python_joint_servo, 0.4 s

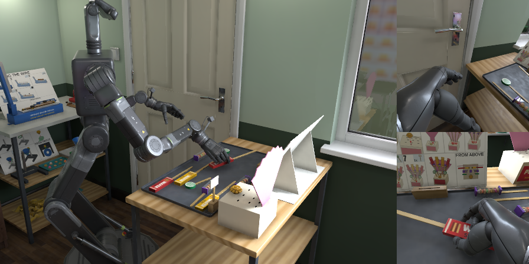R joints 31 16 -50 84 -15 -81 129, 564 -149 45, 55 21 -81, 35 -94 0, 19, tips 15 24 124, 15 71 126, 6 43 69, -10 41 61, -22 40 55. L joints -20 14 9 132 26 -53 45, 382 224 140, 41 -58 -70, -87 -49 -10, 96, tips 15 12 123, 21 -106 124, 4 -106 125, -13 -107 122, -28 -104 102. Torso joints 381. Base. Camera 60 -1696 789, 22 91 -35, 97 -23 2
right.servo_j([0.540, 0.285, -0.871, 1.458, -0.265, -1.415, 2.255])
right.gripper.move(0.019)
right.move_thumb(0.015, 0.024, 0.124)
right.move_index(0.015, 0.071, 0.126)
right.move_middle(0.006, 0.043, 0.069)
right.move_ring(-0.010, 0.041, 0.061)
right.move_little(-0.022, 0.040, 0.055)
left.servo_j([-0.345, 0.243, 0.155, 2.304, 0.459, -0.933, 0.781])
left.gripper.move(0.096)
left.move_thumb(0.015, 0.012, 0.123)
left.move_index(0.021, -0.106, 0.124)
left.move_middle(0.004, -0.106, 0.125)
left.move_ring(-0.013, -0.107, 0.122)
left.move_little(-0.028, -0.104, 0.102)
torso.move(0.381)
base.move(0.000, 0.000, 0.000)

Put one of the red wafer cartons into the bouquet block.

right.servo_j([0.555, 0.294, -0.845, 1.529, -0.244, -1.479, 2.206])
right.gripper.move(0.004)
right.move_thumb(0.015, 0.028, 0.123)
right.move_index(0.015, 0.067, 0.124)
right.move_little(-0.021, 0.040, 0.055)
